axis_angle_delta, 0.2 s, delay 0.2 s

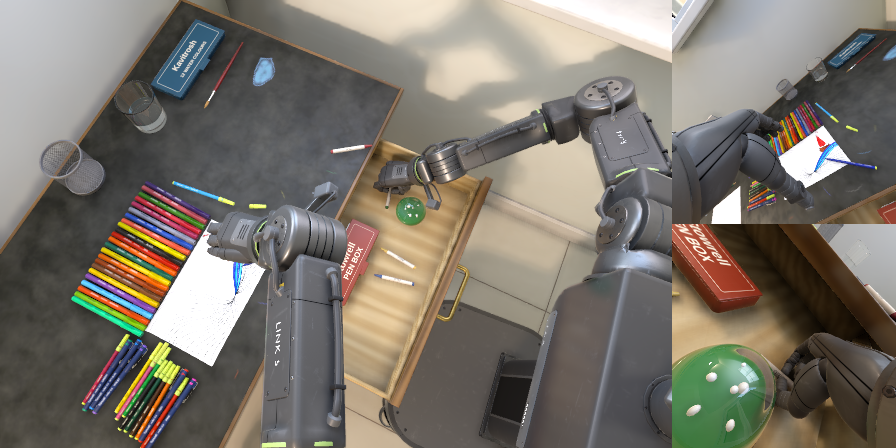R 423 -331 626, 0 0 -100, 98 17 0, 0, tips 15 30 90, 16 46 91, 5 37 56, -8 34 50, -18 34 45. L 567 -27 1019, 0 0 -100, -100 0 0, 81, tips 13 10 103, 18 -89 104, 3 -90 105, -11 -90 102, -24 -88 86. Camera 394 84 1653, 11 -27 -96, -93 -37 0

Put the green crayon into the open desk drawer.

right position: 0.0 0.0 -0.2; rotation: 0.01 0.93 -0.37 0.1; gripper: 0.9; thumb: 0.0 -0.8 0.1; index: -0.1 0.9 0.0; middle: 0.0 0.0 0.1; ring: 0.0 0.0 0.1; little: 0.0 0.0 0.0
left position: 0.1 0.0 -0.1
